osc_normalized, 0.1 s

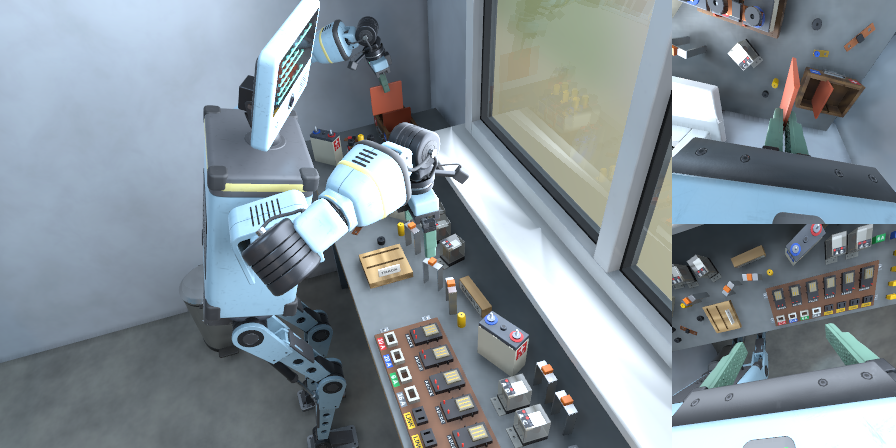R 329 -374 388, 0 0 -100, 0 -100 0, 110. L 501 458 282, 20 -1 -98, 0 100 -1, 5. Base. Camera 97 -1125 1113, 7 76 -65, 96 -22 -15

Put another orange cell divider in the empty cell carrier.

[0.000, 0.000, 0.000, 0.000, 0.000, 0.000, -1.00, 0.056, 0.162, -0.049, 0.000, 0.000, 0.000, 1.00, 0.000, 0.000, 0.000]
